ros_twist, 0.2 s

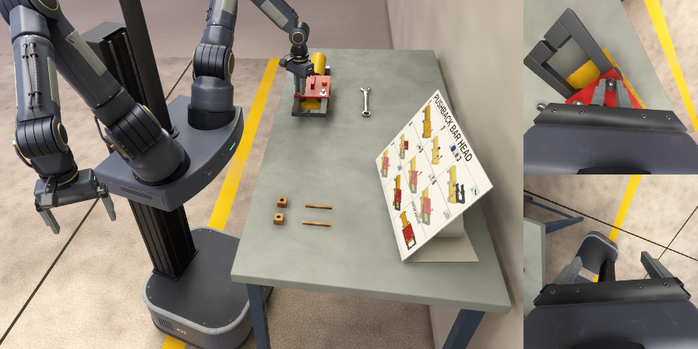R 97 -450 1075, 0 0 -100, -76 -65 0, 110. L 232 514 908, 1 0 -100, -90 44 -1, 18. Base. Camera 750 -823 1712, -36 67 -65, 90 42 -7

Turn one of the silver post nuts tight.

right_twist: {linear: {x: 0.000, y: 0.000, z: 0.000}, angular: {x: 0.00, y: 0.00, z: 0.00}}
right_gripper: {position: 0.110}
left_twist: {linear: {x: 0.000, y: -0.001, z: -0.004}, angular: {x: 0.00, y: 0.00, z: 0.00}}
left_gripper: {position: 0.040}
cmd_vel: {linear: {x: 0.000, y: 0.000}, angular: {z: 0.00}}
